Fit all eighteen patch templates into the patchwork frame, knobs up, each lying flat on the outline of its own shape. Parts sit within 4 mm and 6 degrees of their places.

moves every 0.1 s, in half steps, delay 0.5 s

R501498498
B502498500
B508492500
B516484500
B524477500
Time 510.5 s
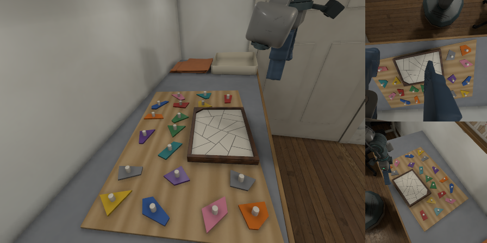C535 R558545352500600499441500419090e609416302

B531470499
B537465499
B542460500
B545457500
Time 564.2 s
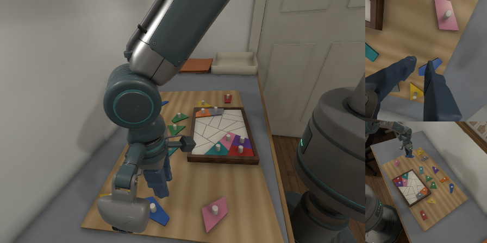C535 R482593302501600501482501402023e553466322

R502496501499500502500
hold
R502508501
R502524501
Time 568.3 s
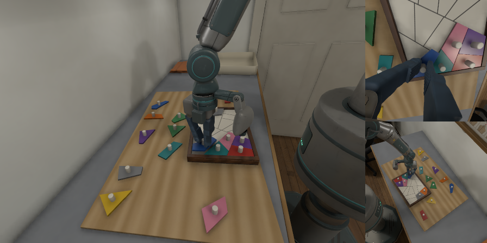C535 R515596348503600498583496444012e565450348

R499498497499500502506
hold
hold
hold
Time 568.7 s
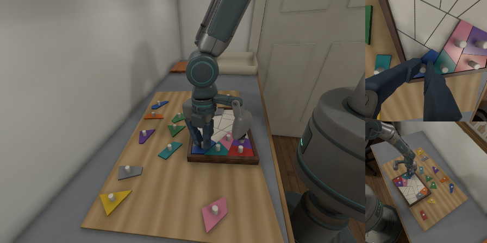C535 R515598347503600498583496445012e563451347

hold
hold
R504476500
R504458500
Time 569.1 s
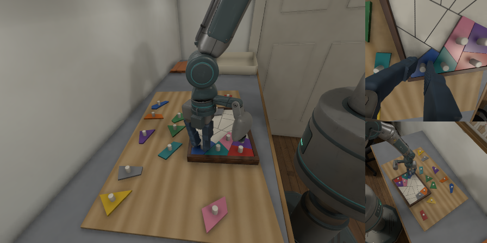C535 R514598346503600497583496445018e563451347

R498460496
R486474492500500500504
R464486479
R443494464502502501500
R420498450
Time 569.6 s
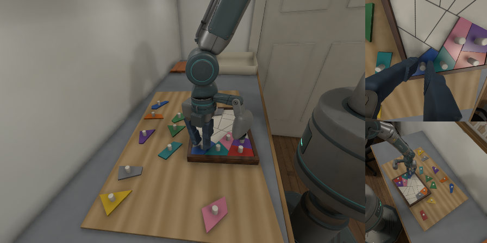C535 R514594346503600497583496445018e566449347

R407498441501502503500
R402498437
R402496437501502503500
R401496439
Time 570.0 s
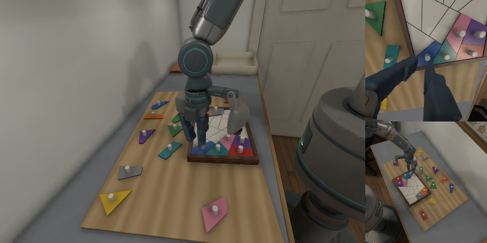C535 R507591342503600498583497444022e564450344

R399496438501502503500
R399498438
R404500438500502504500
R418508447
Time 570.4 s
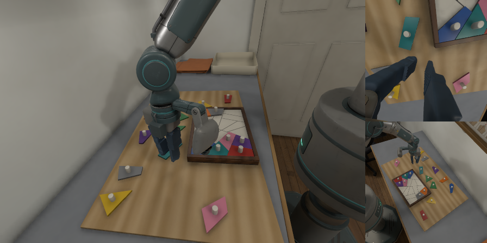C535 R485591328502600499582498443022e555461336

R436516460500502504500
R458520473
R477518484
R490510494
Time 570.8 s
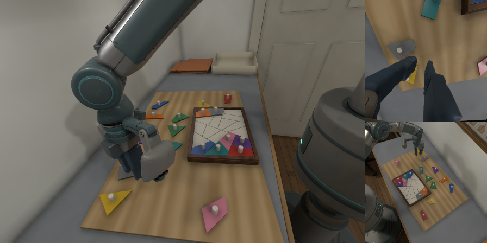C535 R463591315502600500581499442022e544478329

hold
hold
R503496502
hold
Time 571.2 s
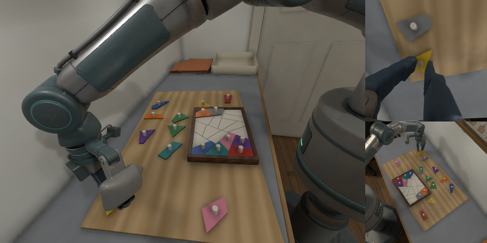C535 R453596308501600500581500441022e539492325

hold
R503496502
hold
hold
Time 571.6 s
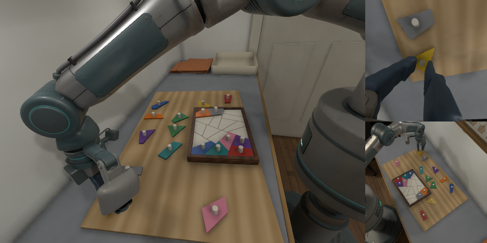C535 R452596308500600500581500441022e538492325

R502496501
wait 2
R504516500
R502532501
R499532502
R498518503500500500486
R502508504
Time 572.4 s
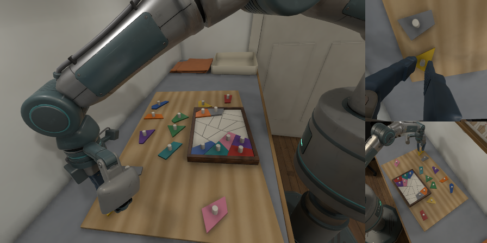C535 R452596308500600500581500441022e538492326

hold
hold
hold
hold
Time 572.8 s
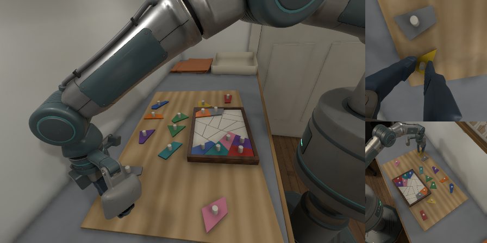C535 R452602308500600500581500441022e537497325

R502494501500500500496
R502478501
R504460500
R512444507500496500500
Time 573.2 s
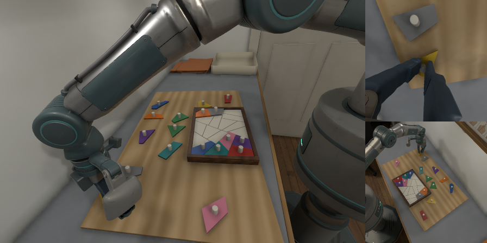C535 R452603308500600500581500441012e537497326

R525442517500488500500
R543454537501476498500
R563472554501462498500
R580486568499450497500
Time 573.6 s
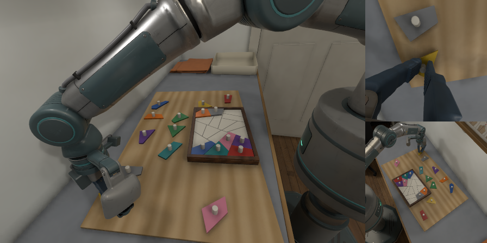C535 R451599308500600500581500441012e538495326

R593492578501444498500
R600496582501442498500
R600496582502440497500
R597498583502440497500
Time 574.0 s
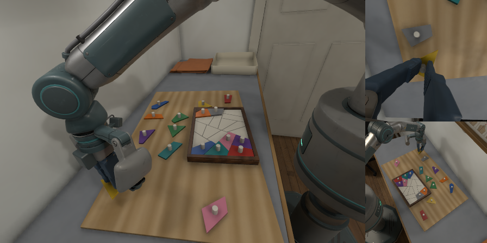C535 R462590318500600500592500462012e543479330

R597498583502440497500
R597498583500440496500
R597496580500440496500
R585498572502448497500
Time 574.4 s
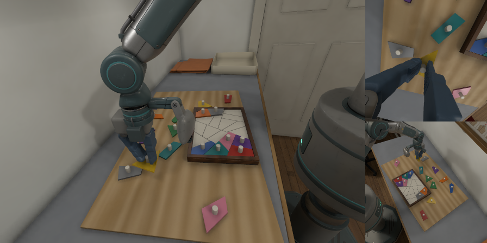C535 R480589333500600500600500500012e553462339

R571498561502458497500
R547502539502470497500
R524508521501484498500
R511522509
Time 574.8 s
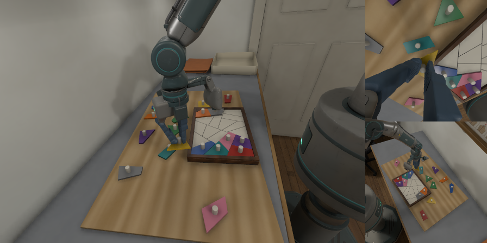C535 R501589351502600500590498544012e563452348

R505532503
R502522501502500501500
hold
hold
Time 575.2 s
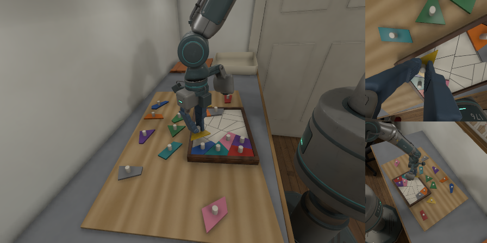C535 R511590361503600501577497564012e567449353

R503496499
hold
hold
hold
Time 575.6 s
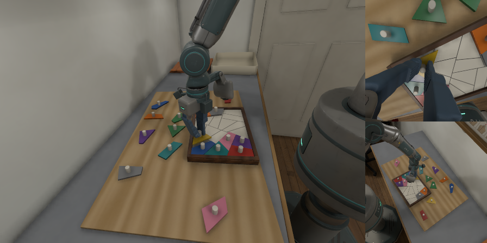C535 R512595361503600502577496564012e564451353

R503498499
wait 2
R502498501
hold
R502502501
R502510501498498499500
R499514497
R496508495
R497502494
